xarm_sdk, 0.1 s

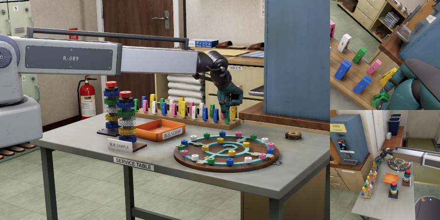R 878 -47 61, 0 0 -100, 96 29 0, 0, tips 13 34 122, 17 57 121, 6 35 84, -8 31 75, -18 31 67. Base. Camera -477 -1365 542, 61 75 -24, 77 -63 -3
arm.set_servo_cartesian([877.8, -46.8, 60.6, 179.9, -0.2, 106.9])
arm.set_gripper_position(0)
arm.move_thumb(12.9, 33.9, 122.2)
arm.move_index(16.5, 57.0, 121.2)
arm.move_middle(6.3, 34.6, 83.8)
arm.move_ring(-8.4, 30.8, 75.3)
arm.move_little(-17.7, 31.2, 67.4)
base.move(0.0, 0.0, 0.0)

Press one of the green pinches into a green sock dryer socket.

arm.set_servo_cartesian([877.8, -47.7, 57.6, 180.0, -0.2, 106.9])
arm.move_thumb(19.5, 66.3, 105.6)
arm.move_index(23.3, 24.3, 104.5)
arm.move_middle(6.3, 32.6, 79.8)
arm.move_ring(-8.4, 29.8, 71.3)
arm.move_little(-15.7, 31.2, 63.4)
